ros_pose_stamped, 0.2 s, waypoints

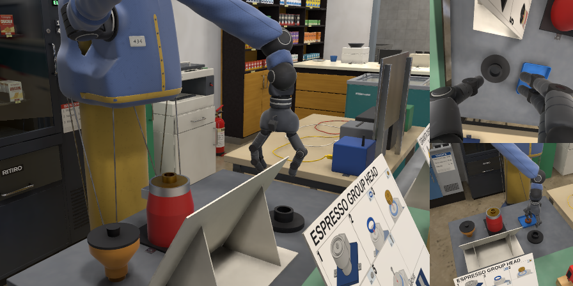R 884 -95 186, -2 0 -100, -95 -30 2, 71, tips 0 -48 176, 15 46 178, -15 46 178. Base. Camera 1568 -1038 588, -68 68 -28, 71 71 0
pose: {position: {x: 0.8842, y: -0.0952, z: 0.1858}, orientation: {x: 0.807, y: -0.590, z: -0.006, w: 0.006}}
gripper: {position: 0.0714}
thumb: {thumb_x: 0.0000, thumb_y: -0.0477, thumb_z: 0.1763}
index: {index_x: 0.0152, index_y: 0.0461, index_z: 0.1780}
middle: {middle_x: -0.0152, middle_y: 0.0464, middle_z: 0.1777}
base: {forward: 0.0000, left: 0.0000, turn_left: 0.000}

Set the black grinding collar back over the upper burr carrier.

pose: {position: {x: 0.8921, y: -0.0799, z: 0.1363}, orientation: {x: 0.911, y: -0.413, z: -0.001, w: 0.001}}
gripper: {position: 0.0715}
thumb: {thumb_x: 0.0000, thumb_y: -0.0475, thumb_z: 0.1763}
index: {index_x: 0.0152, index_y: 0.0464, index_z: 0.1780}
middle: {middle_x: -0.0152, middle_y: 0.0467, middle_z: 0.1778}
